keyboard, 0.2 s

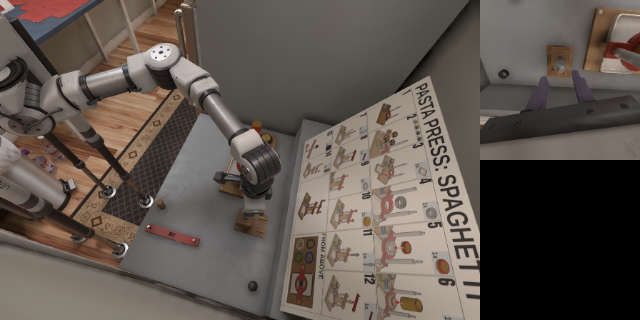R 63 597 235, 0 100 1, -2 -1 100, 41. Camera 753, 5 84 54, 100 -6 0

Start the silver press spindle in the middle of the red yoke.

> a1 f27 w1 e1
